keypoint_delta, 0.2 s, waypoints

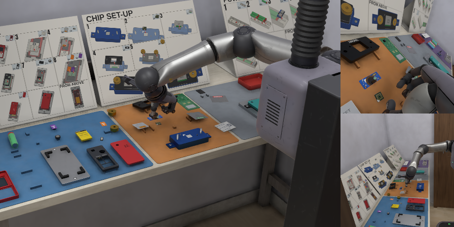R 4 836 1515, -12 98 17, 73 -2 69, 15, tips 14 20 90, 14 59 91, 5 37 63, -8 34 56. Base. Camera 872, 2 48 88, 100 -4 0

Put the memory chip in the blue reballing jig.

R494509499497499517517500504t500500500i500500500m500500501r500500499 B500500500
